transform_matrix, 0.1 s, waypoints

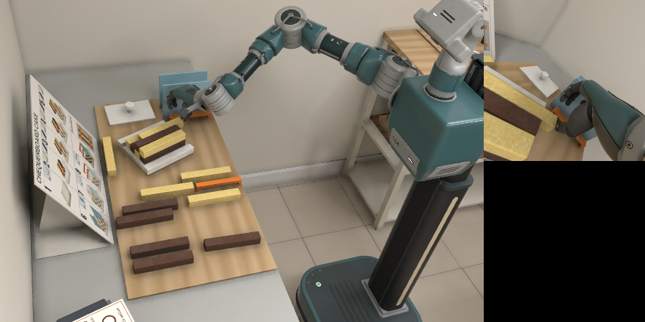R 600 -447 86, 13 -33 -94, 37 -86 35, 39, tips 15 20 124, 24 74 125, 6 74 125, -10 40 66, -22 40 59. Base. Camera 907 832 1128, -29 -67 -68, -95 31 10
matrix: 0.918 0.373 0.135 0.600 0.397 -0.858 -0.326 -0.447 -0.006 0.352 -0.936 0.086; gripper: 0.039; thumb: 0.015 0.020 0.124; index: 0.024 0.074 0.125; middle: 0.006 0.074 0.125; ring: -0.010 0.040 0.066; little: -0.022 0.040 0.059
base: 0.000 0.000 0.000

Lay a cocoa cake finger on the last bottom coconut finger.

matrix: 0.917 0.377 0.132 0.614 0.399 -0.862 -0.311 -0.442 -0.003 0.338 -0.941 0.087; gripper: 0.040; thumb: 0.014 0.019 0.124; index: 0.024 0.073 0.125; middle: 0.006 0.073 0.125; ring: -0.010 0.041 0.065; little: -0.021 0.040 0.059
base: 0.000 0.000 0.001
